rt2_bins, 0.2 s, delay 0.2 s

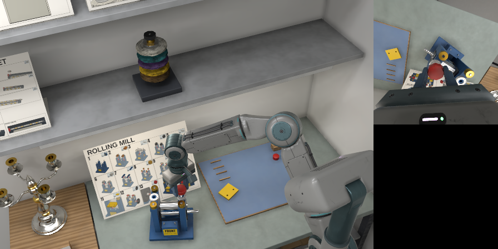R 493 333 210, 0 0 -100, -35 94 0, 38. Base. Camera -442 553 1417, 71 -20 -68, -33 -94 -6

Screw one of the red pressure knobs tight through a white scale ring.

0 128 128 125 128 128 128 189 128 128 128
